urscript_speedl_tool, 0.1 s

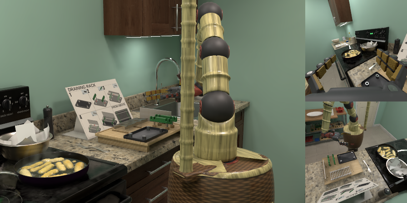R 1 326 1748, -88 7 -48, -47 13 87, 132. Base. Camera 579, 0 20 98, 100 0 0

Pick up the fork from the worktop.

speedl(in_tool([0.000, 0.000, 0.000, 0.00, 0.00, 0.00]), a=5)
rq_move(0)
set_base([-0.057, 0.169, -0.02])
